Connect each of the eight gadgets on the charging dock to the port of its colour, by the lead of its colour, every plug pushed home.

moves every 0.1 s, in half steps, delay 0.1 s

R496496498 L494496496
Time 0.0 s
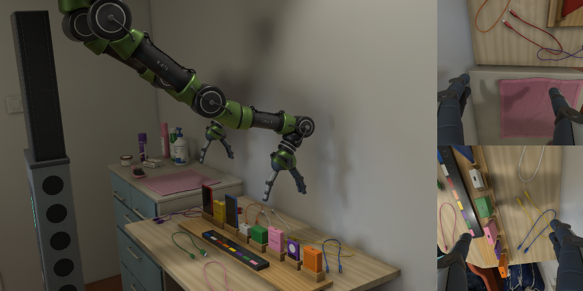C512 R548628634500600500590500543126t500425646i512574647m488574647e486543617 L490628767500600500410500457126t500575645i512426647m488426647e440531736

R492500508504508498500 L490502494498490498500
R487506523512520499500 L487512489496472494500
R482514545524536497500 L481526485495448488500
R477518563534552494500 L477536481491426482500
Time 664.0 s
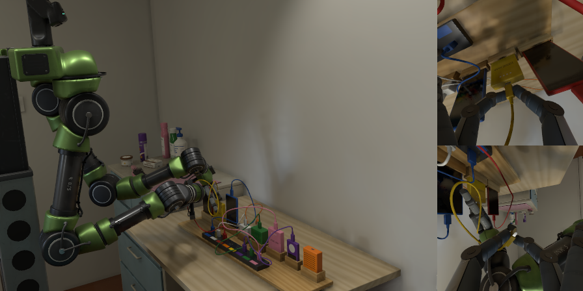C512 R467630649490532594401505488047t500492646i512602630m488511646e379630557 L490647686538589524488479597052t500513645i512397628m488492643e389627663

L496508502500516500500t500502503
L496508502500502500500t500493500
L496506504500492500500t500483496
Lt500475490
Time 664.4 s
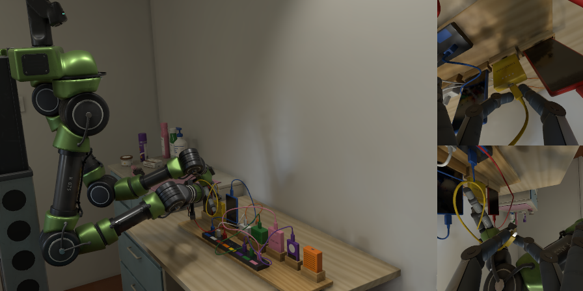C512 R467630648490532594401505488047t500492646i512602630m488511646e379630557 L490648686540589522492479598057t500522650i512397628m488499640e387627663

hold
Lt500486492
Lt500484490
L496506502t500481489
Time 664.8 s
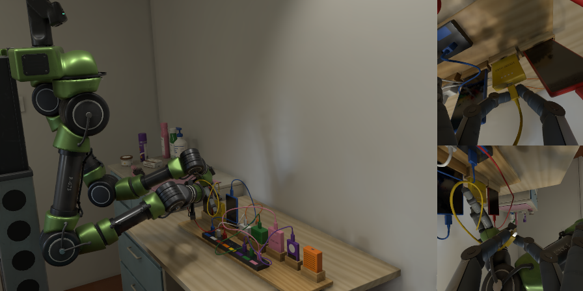C512 R467630649490532594401505488047t500492646i512602630m488511646e380630557 L490648686539589523491479597055t500518646i512397628m488496641e387627663

Lt500476487
Lt500472487
Lt500474490
hold
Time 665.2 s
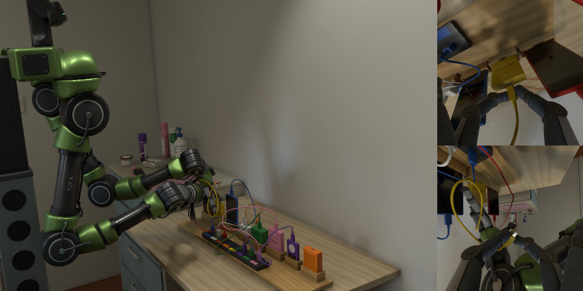C512 R467630649490532594401505488047t500492646i512602630m488511646e380630557 L490648686539589523491479597052t500514644i512397628m488493641e387627663

L496498502
L496494502
L498490500
L498488500
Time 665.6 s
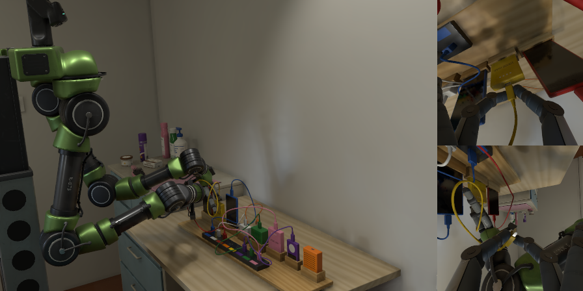C512 R467630649490532594401505487047t500492646i512602630m488511646e379630557 L490648686539589523491479597052t500513645i512397628m488492642e387627663

L500488498
L502490498
L502496496
L502502498
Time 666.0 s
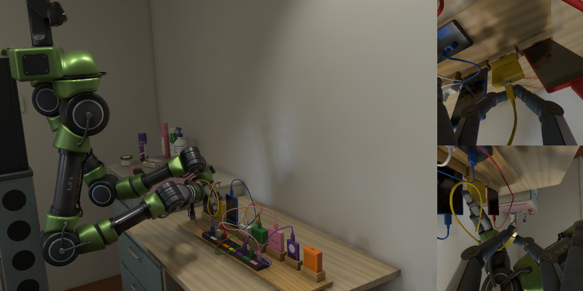C512 R467630649490532594401505488047t500492646i512602630m488511646e379630557 L490646686539589523491479597052t500513645i512397628m488492642e388627663

L500506498500496500500
L498506500500488500500
L498506500500496500500
L496506500500514500500
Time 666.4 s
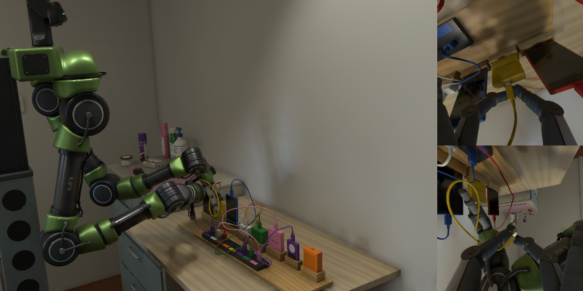C512 R467630649490532594401505488047t500492646i512602630m488511646e379630557 L491647686538589524487479597052t500513645i512397628m488492642e389626662

L496506502500520500500
L496506502500506500500
L498506500500494500500
hold
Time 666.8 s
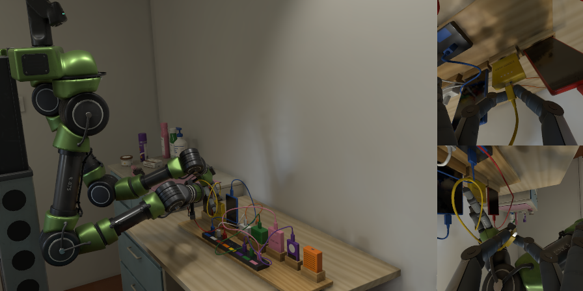C512 R467630649490532594401505488047t500492646i512602630m488511646e379630557 L491648686539589522493479597051t500513645i512397628m488492642e388627663

hold
hold
hold
L498500500
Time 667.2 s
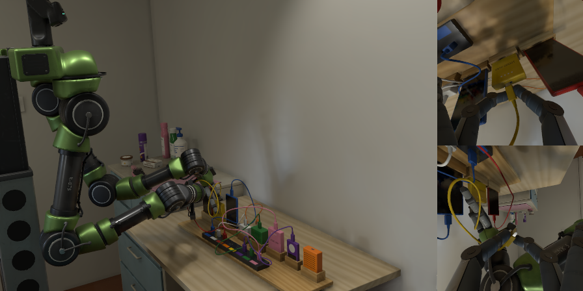C512 R467630649490532594401505488047t500492646i512602630m488511646e380630557 L491648686539589523491479597051t500513645i512397628m488493642e388627663

L498494500
L498490500
L498488500
L498486500
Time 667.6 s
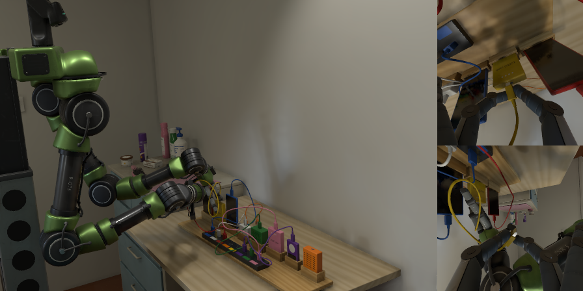C512 R467630649490532594401505488047t500492646i512602630m488511646e380630557 L491647686539589523491479597051t500513645i512397628m488492642e388627663

L498486500
hold
hold
hold
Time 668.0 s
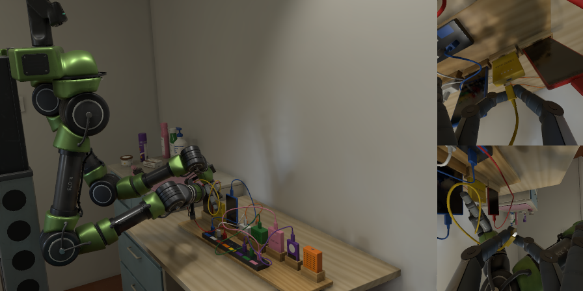C512 R467630649490532594401505488047t500492646i512602630m488511646e379630557 L491645686539589523491479597051t500513645i512397628m488492642e389626663

L498498502
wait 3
L498508502513498489500
L498516502524494480500
L498518502522494480500
L498512500513496487500
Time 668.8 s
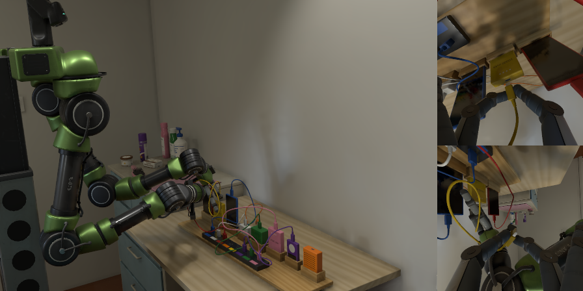C512 R467630649490532594401505488047t500492646i512602630m488511646e379630557 L491647686544585531488472595051t500513645i512397628m488492642e385628662

L500508500506492497500
L500508500502488500500
L500508502500502500500
L496508502498518500500
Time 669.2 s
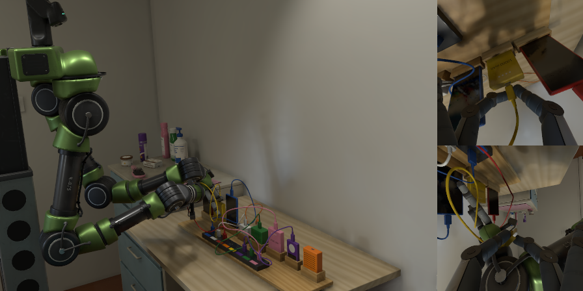C512 R467630649490532594401505488047t500492646i512602630m488511646e379630557 L491648686545582536482468593051t500513645i512397628m488493642e386628661

L496510502498516500500
L496510502500502500500
L498510500500492500500
hold
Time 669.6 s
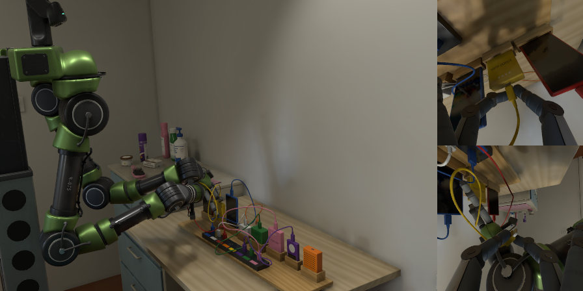C512 R467630649490532594401505488047t500492646i512602630m488511646e380630557 L491649686547581533487469594051t500513645i512397628m488493642e384628662

hold
hold
hold
hold
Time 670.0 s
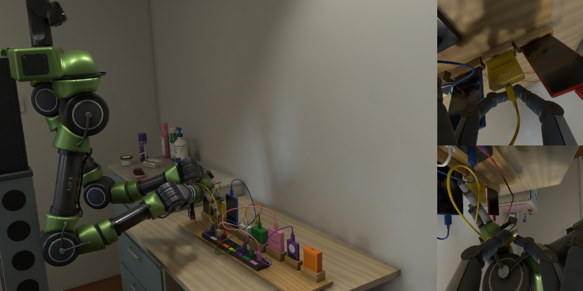C512 R467630649490532594401505487047t500492646i512602630m488511646e380630557 L491649686547581535485469594051t500513646i512397628m488493641e384628661

hold
hold
hold
hold
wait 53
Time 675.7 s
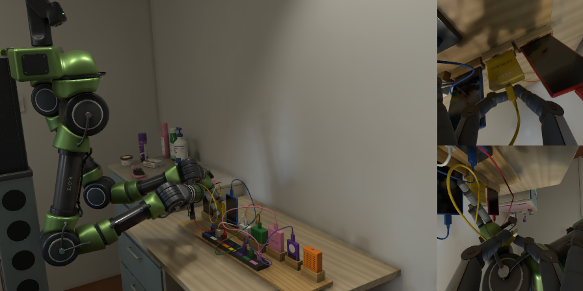C512 R467630649490532594401505488047t500492646i512602630m488511646e380630557 L491649686547581535485469594051t500513646i512397628m488493641e384628661

hold
hold
hold
hold
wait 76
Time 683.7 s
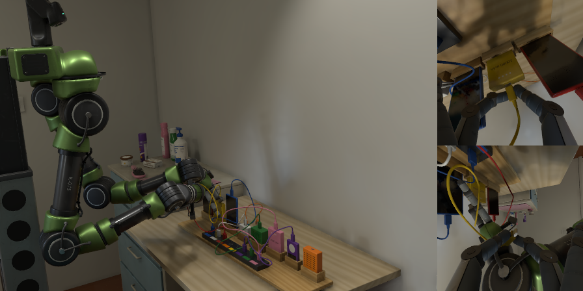C512 R467630649490532594401505488047t500492646i512602630m488511646e380630557 L491649686547581535485469594051t500513646i512397628m488493641e384628661

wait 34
R500508500 L498506500500500500500
R500516496 L496506500502500496500
R503524494 L494506497505502494500
R503528494 L494506497505502494500
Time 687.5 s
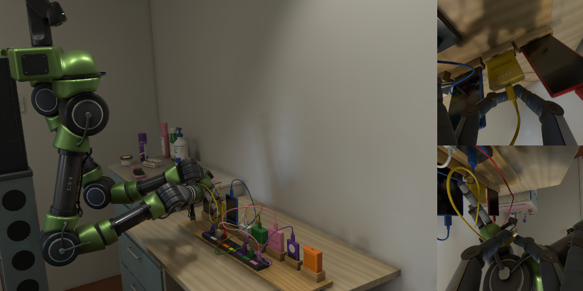C512 R467631648490532594401505487047t500492646i512602630m488511646e379630557 L491649686548580535485468593051t500513646i512397628m488493641e383629661

R503526494 L494508497505500494500
R501524494 L496510498
R500518496 L498514498502500498500
R500512498 L498516500
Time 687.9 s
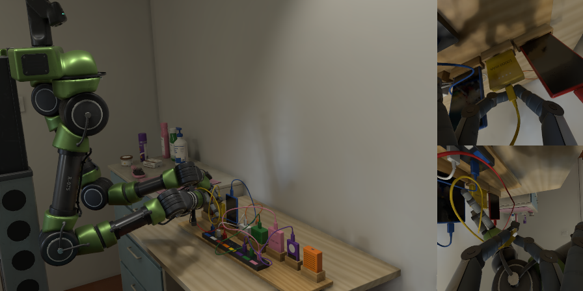C512 R468635647490532594401505487047t500492646i512602630m488511646e379630557 L491649686551578537484466593051t500513646i512397628m488493641e382629661

L496518500
R500502500 L496518500
L496518500t500499500
L498520500t500498500
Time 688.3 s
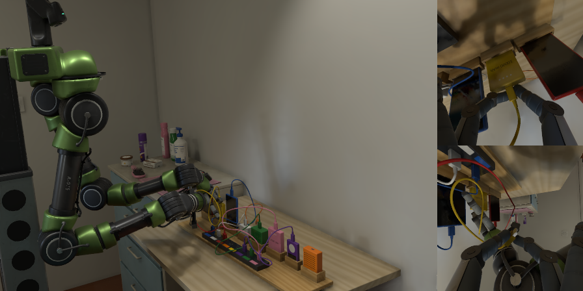C512 R468637647490532594401505487047t500492646i512602630m488511646e378630557 L491650686551577538484465592052t500514646i512397628m488493641e381629661

L498520502498500502500t500496499
Lt500488497
L495514506t500481494
Lt500474490
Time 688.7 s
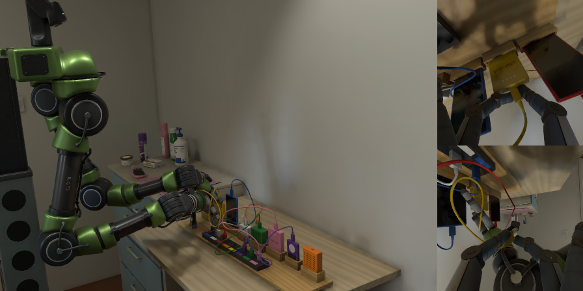C512 R468637647490532594401505488047t500492646i512602630m488511646e378630557 L491651685552577538484465592055t500520648i512397628m488500639e381629661

L493506505t500470487
L495500506t500469485
L496500504t500468483
Lt500468483
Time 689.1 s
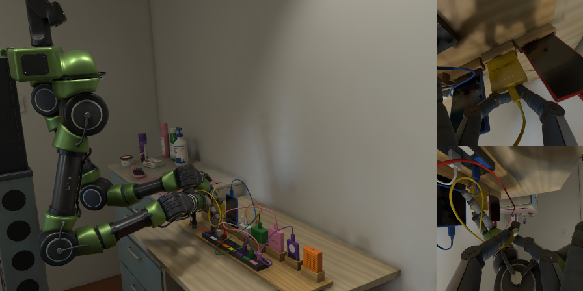C512 R468637647490532594401505487047t500492646i512602630m488511646e378630557 L491650686551577538484465592052t500516647i512397628m488497639e381629661

hold
hold
L496502500
hold
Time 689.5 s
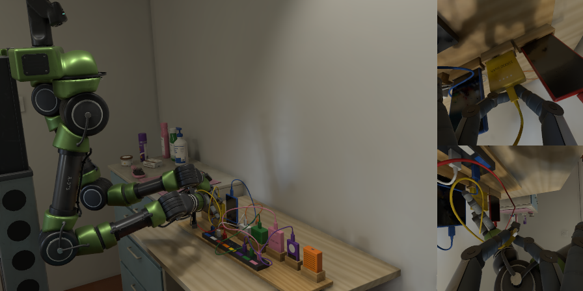C512 R468637647490532594401505487047t500492646i512602630m488511646e378630557 L491650686551577538484466593051t500514646i512397628m488495640e381629661

hold
Lt500514499m500484503
Lt500517498
Lt500516498m500483504
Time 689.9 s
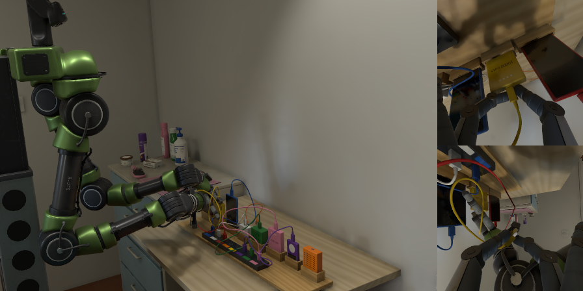C512 R468637647490532594401505488047t500492646i512602630m488511646e378630557 L491650686551577537484466593062t500521645i512397628m488488641e381629661

Lt500509500m500480504
Lt500498501m500477505
Lt500494502m500476505
Lt500493501m500476504
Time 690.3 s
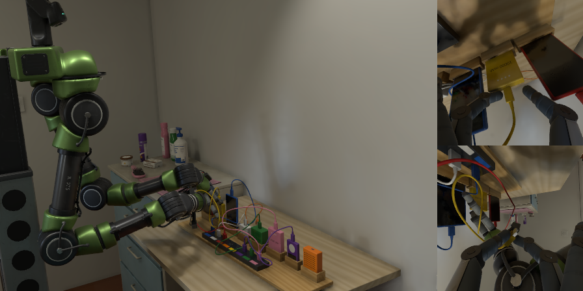C512 R468637647490532594401505487047t500492646i512602630m488511646e378630557 L490650686552577537483466593072t500527646i512397628m488480642e381629661

Lm500477504
Lm500479504
Lt500499500m500482504
Lm500485504
Lm500488504
Lm500490504
